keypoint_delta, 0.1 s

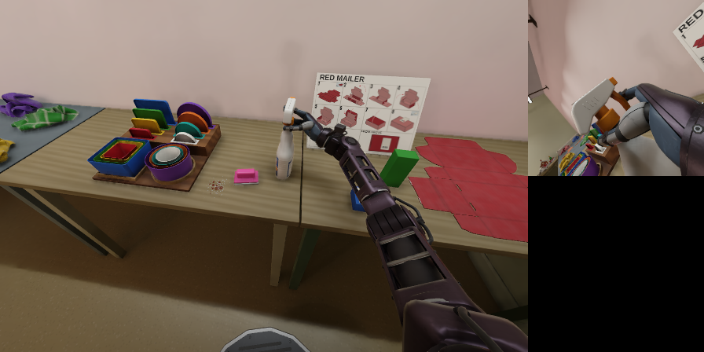R 72 308 556, -100 -5 0, 1 -24 97, 75, tips 13 7 107, 22 91 104, 4 97 101, -16 60 102, -19 57 91. Base. Head -6 45. Camera 518, 0 71 71, 100 0 0

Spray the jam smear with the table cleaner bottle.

R504510500501472494502496507t499500500i497506497m500500500r501496499l501505499 B500500500
